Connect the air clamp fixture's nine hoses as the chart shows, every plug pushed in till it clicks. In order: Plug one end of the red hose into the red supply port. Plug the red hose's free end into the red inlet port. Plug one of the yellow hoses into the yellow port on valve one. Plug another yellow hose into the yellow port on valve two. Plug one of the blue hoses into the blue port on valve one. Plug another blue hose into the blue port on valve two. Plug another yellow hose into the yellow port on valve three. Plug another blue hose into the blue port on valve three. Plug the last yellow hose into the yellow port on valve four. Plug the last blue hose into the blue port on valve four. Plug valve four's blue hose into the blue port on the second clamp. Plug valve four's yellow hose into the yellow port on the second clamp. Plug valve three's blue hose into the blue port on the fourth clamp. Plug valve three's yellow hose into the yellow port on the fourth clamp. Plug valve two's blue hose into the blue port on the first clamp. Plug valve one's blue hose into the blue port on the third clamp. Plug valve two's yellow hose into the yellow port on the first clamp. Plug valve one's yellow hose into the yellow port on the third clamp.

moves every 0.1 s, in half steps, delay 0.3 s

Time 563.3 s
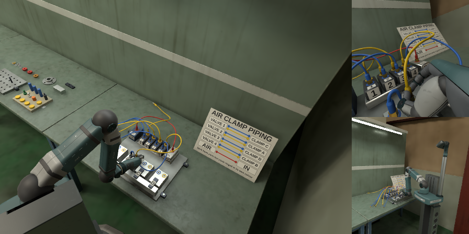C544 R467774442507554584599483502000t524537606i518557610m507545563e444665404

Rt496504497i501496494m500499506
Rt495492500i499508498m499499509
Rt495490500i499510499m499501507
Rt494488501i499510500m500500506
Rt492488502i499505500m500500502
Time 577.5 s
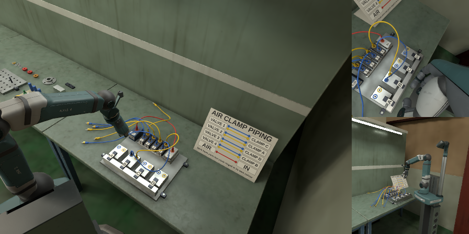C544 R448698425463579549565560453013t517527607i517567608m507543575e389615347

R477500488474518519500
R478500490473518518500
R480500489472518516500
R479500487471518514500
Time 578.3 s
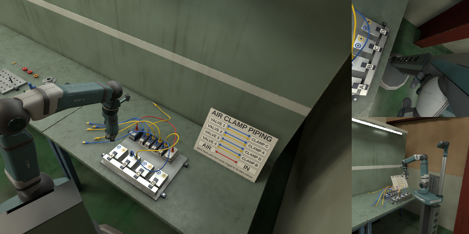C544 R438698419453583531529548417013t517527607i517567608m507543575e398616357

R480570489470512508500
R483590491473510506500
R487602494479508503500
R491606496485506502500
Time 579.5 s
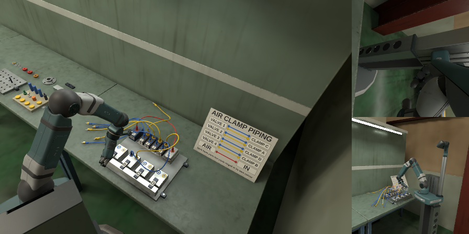C544 R428748413446584500506504400016t517525607i517569608m507543575e419633392

R500506500500500500500
hold
hold
hold
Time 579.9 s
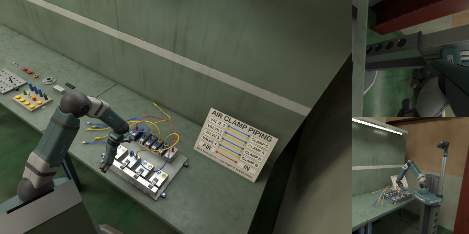C544 R427759412447585498505500400016t517525607i517569608m507543575e422640399

B506500500
B517500500
B529500500
B540500500
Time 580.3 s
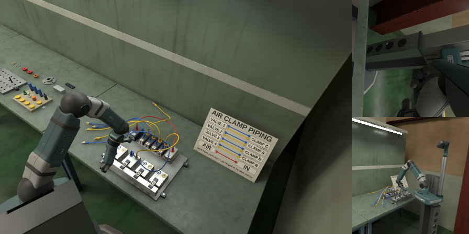C544 R427759412447585498505500400016t517525607i517569608m507543575e423640399

B548500500
B556500500
B561500500
B564500500
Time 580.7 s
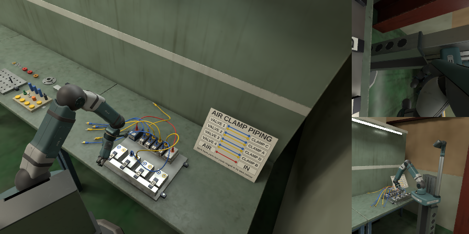C544 R419759424447585498505501400016t517525607i517569608m507543575e416640408

B565500499
B563500499
B558500500
B553500500
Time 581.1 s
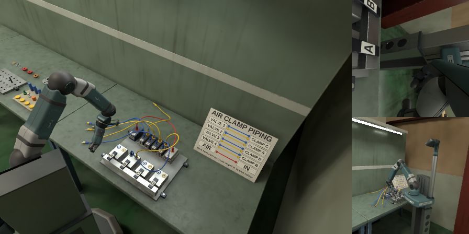C544 R402759445447585498505500400016t517525607i517569608m507543575e400640429

B545500500
B534500500
B523500500
B511500500
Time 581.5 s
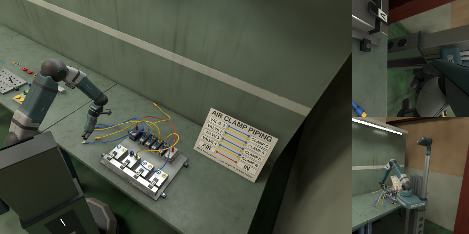C544 R387759465447585498505500400016t517525607i517569608m507543575e385640450

hold
hold
hold
hold
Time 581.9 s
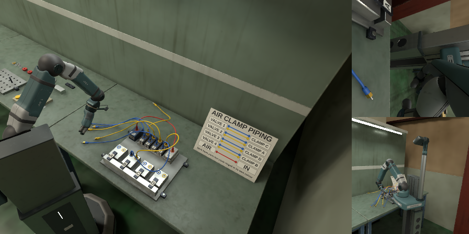C544 R382759472447585497505500400016t517525607i517569608m507543575e378640458

hold
hold
R500518500
R498538501
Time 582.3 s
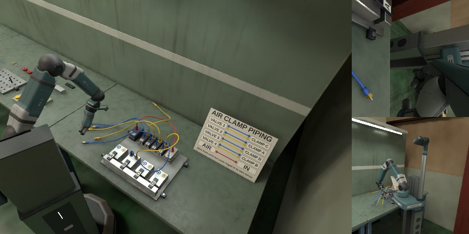C544 R383759472447585498505500400016t517525607i517569608m507543575e378640458

R499556503
R498568504
R497568502
R497562502500500500500
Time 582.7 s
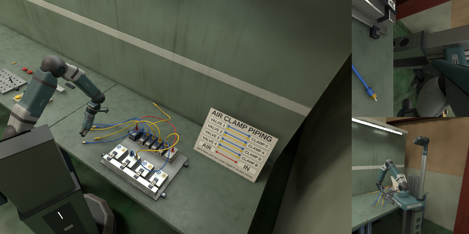C544 R383763472447585497505500400016t517525607i517569608m507543575e379642460

R497550502
R498536501502500499500
R498518501
hold
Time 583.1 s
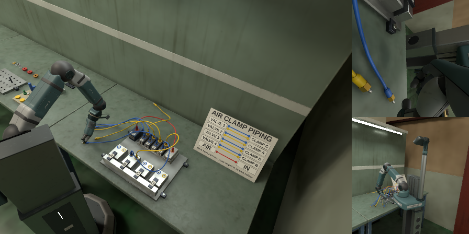C544 R382777472447584496506500400016t517525607i517569608m507543575e383653468

hold
hold
R500500500500500500500
hold
hold
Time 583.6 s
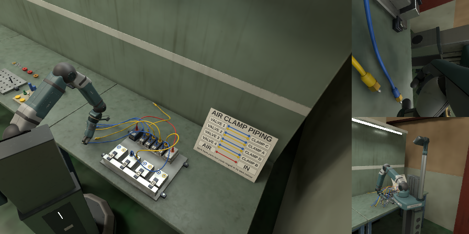C544 R382782473447585497506500400016t517525607i517569608m507543575e384656470

hold
R497520499
R497542499
R497544499
R499532498
R499516498
R500506500
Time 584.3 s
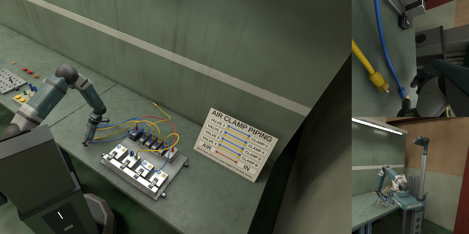C544 R382787472447585496506500400016t517525607i517569608m507543575e385660472

hold
Rt501500500
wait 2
R501500502t501505500i500496501
hold
Ri501495500
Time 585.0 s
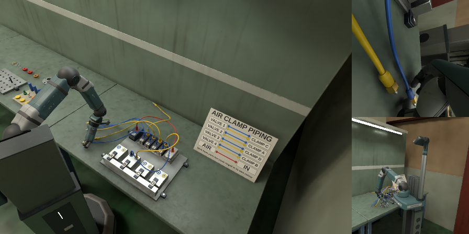C544 R381791472447585496506500400016t517525606i517569607m507543575e386663473

Ri500495500
Rt500501500i501495500
Rt500501500i500495500
Rt500502500i500495500
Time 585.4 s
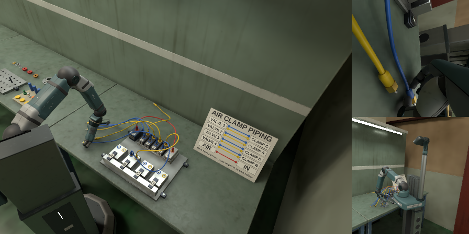C544 R381791472447585496506500400009t518530606i518565608m507543575e386663473

Rt500503500i500496500
Rt500504500i500496500
Ri500496501
Rt500500499i500499499m500501499
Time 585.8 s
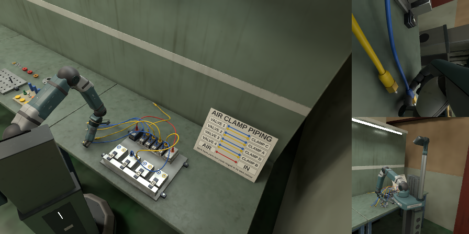C544 R381791472447585496506500400004t517532606i518559607m507543575e386663473

R500502500t501503498i501497498m500500497
Rt501506497i501495497
Rt501506497m500500497
Rt501506498i501493498m500500497
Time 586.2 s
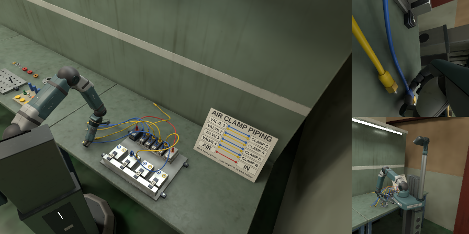C544 R381791472447585497506500400003t517533606i518558607m507543574e386663473

Rm500500497
Ri501493497m500500497
Rm500500497
hold
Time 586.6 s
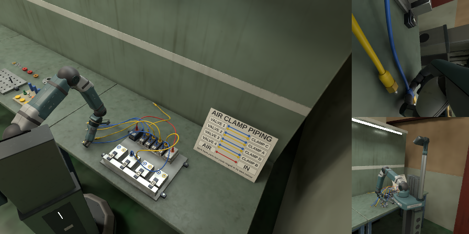C544 R381791472447585497506500400002t518534606i518557607m507543570e386663473

R500498500t501509496i502491496m500500497
R500478500t502515492i503486491
R500454500t502518490i504484489m500501498
R506432499506500499500t501514493i502487492m500501498
R514422501512500497500t501510494i502490494m500501498
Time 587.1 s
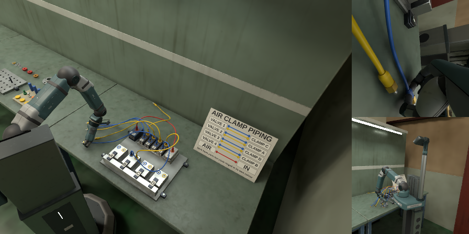C544 R381791472447585497506500400002t518534606i519557608m507543566e386663473

R529428502521500497500t501513493i502488493
R541442504528500493500t501515492i502486491
R546450504533500490500t502513493
R546454504532498488500t502508496i497491494m500501499
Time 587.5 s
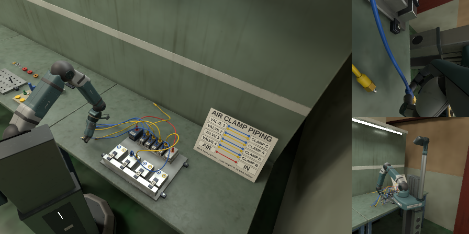C544 R383780473448585500506504400002t518534606i519557608m507544564e383650466

R544456505533496486500t504507497
R545456506532494484500i501491494
R543456507531494482500t502508496
R543456507528492481500
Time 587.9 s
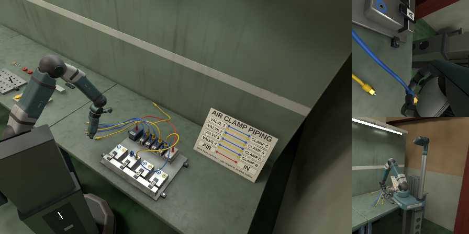C544 R393766474454586522508528404001t516535606i519557608m507545563e381637452

R544456509527492480500
R546456508528492477500
R543456507525490476500
R543456507524490474500
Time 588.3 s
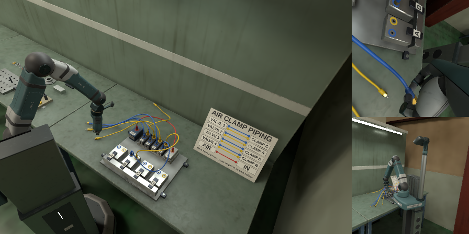C544 R404756476463584540517548414002t518534606i518557608m507546562e377627439

R546458508523490473500
R546458508522490474500
R545458506521488472500
R545458506520488470500
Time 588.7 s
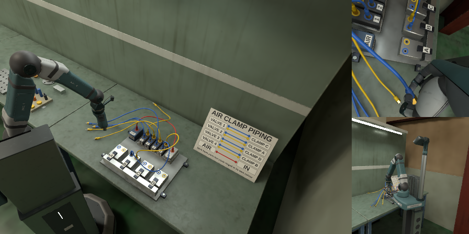C544 R414746478474580554533560427002t518534606i518557608m507546562e370622429

R546458504517490469500
R547458505515490470500
R545460506514488469500
R545460506513490467500t501509496i502490494m500499501
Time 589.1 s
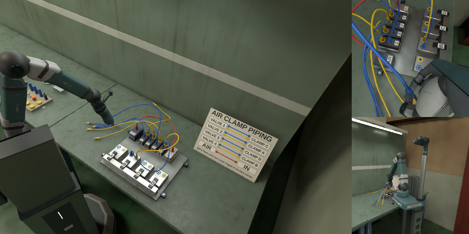C544 R424737480486575565552561441002t518534606i518557608m507546562e365619423

R545458506513490467500t501511494i503488492
R545458506511490466500t501508496i502491494
R544460505510490464500t501510495i502489493
R545460506510492464500t501512494i503487491
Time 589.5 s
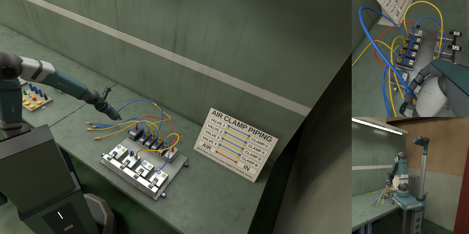C544 R435728482497569572570553452002t518534606i518557608m507545562e361617419

R545460506508492465500t501515493i503485490
R545462506507492464500t502517491i504484488
R542462506507494464500t502519489i504482486
R542462506505494465500i504481486
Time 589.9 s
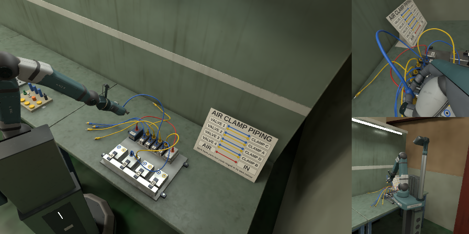C544 R445718484508563577585536462001t518534606i518557608m507545563e361617417

R540464505504496467500
R535468505504496470500
R528474505502498476500
R520482502502498483500t502518490i504482487
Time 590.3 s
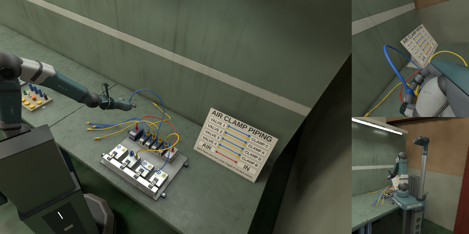C544 R455709486520556580594513468001t518535606i519557608m507545563e363617418

R510492501t501514493i503486490m500501499
R503498501501500497500t501509496i502489493m500501498
Rt501507497i502491494
Rm499500500
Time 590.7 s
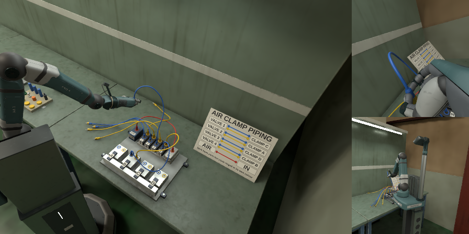C544 R462703487528551582595496470001t518535606i519557608m507545563e366618419

Rm500500501
B493500500
B482500500
B469500500
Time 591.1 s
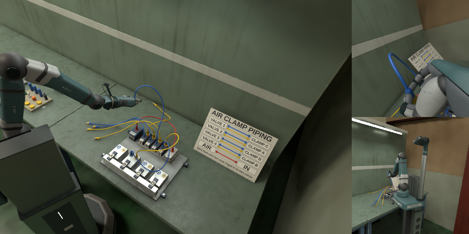C544 R462703487528550582595495470002t518534606i519557608m507546561e366618419

B457500500
B448500500
B442500500
B439500500
